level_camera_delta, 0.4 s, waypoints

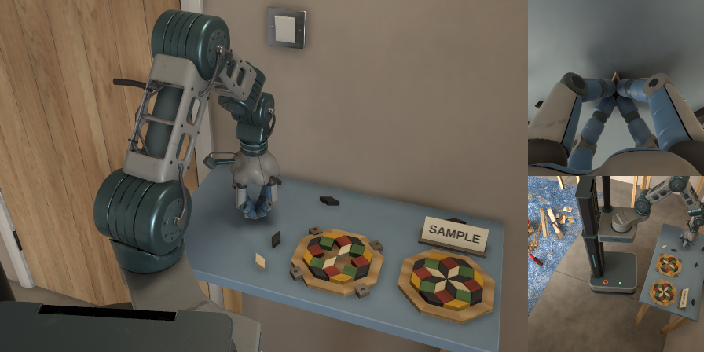R -29 798 991, 0 100 0, 61 0 79, 9, tips 0 -14 157, 14 0 158, 0 14 158, -14 0 158. Base. Camera 1626, -1 58 81, 100 1 0

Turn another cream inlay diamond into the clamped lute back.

R500493500500500500491t500507497i489500495m500490495r510500495 B500500500
